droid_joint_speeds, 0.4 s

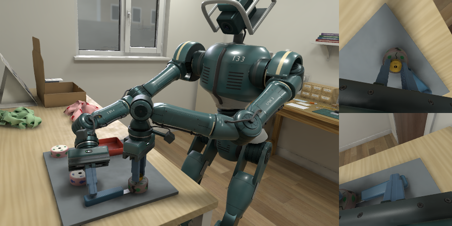R joints 59 6 -39 36 -99 57 -64, 682 -27 849, 33 72 -61, 91 -42 0, 0. L joints 64 0 -55 58 -132 102 156, 551 10 862, 1 0 -100, 94 34 1, 24. Torso joints 374. Base. Camera 1001 489 1272, -73 -61 -31, -66 75 8

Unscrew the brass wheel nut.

[0.00, 0.00, 0.00, -0.01, 0.00, 0.00, -0.01, 1.00, 0.00, 0.00, 0.00, 0.00, 0.00, 0.00, 0.01, 0.68, 0.000, 0.000, 0.000, 0.000]
